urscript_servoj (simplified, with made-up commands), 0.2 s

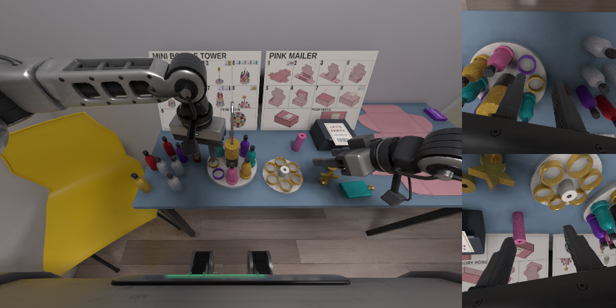R joints 103 95 -121 140 -122 45 -151, 365 -267 144, 55 28 -79, -45 89 0, 61. L joints 88 30 -91 114 -92 89 -108, 365 69 153, 0 0 -100, 21 98 -1, 35. Torso joints 383. Base. Head 0 53. Camera 114 0 488, 61 0 -80, 0 -100 0
right: servoj([1.8047, 1.6509, -2.1136, 2.4519, -2.1375, 0.7836, -2.6291])
right: rq_move(114)
left: servoj([1.5353, 0.5277, -1.5833, 1.9977, -1.6079, 1.5516, -1.8859])
left: rq_move(175)
set_torso([0.383])
set_base([0.000, 0.000, 0.0000])
set_head([-0.0018, 0.9193])

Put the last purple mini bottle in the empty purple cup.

right: servoj([1.8049, 1.6501, -2.1135, 2.4522, -2.1384, 0.7847, -2.6276])
left: servoj([1.5273, 0.6319, -1.5893, 1.9240, -1.6180, 1.5426, -2.1270])
set_base([0.000, 0.000, 0.0001])
